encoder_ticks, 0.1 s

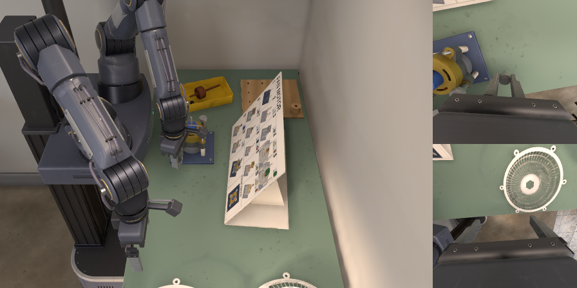R joints 21 1 -37 101 -11 62 -53, 231 -542 256, 0 0 -100, 0 -100 0, 110. L joints -60 59 -4 102 -12 37 51, 274 -152 88, 0 0 -100, -31 -95 0, 24. Torso joints 580. Base. Camera 402 -1026 1086, 0 69 -73, 100 0 0
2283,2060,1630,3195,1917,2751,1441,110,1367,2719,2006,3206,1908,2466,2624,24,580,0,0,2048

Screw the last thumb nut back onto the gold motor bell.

2283,2060,1630,3195,1917,2751,1442,110,1332,2691,1931,3220,2004,2475,2819,0,580,0,0,2048
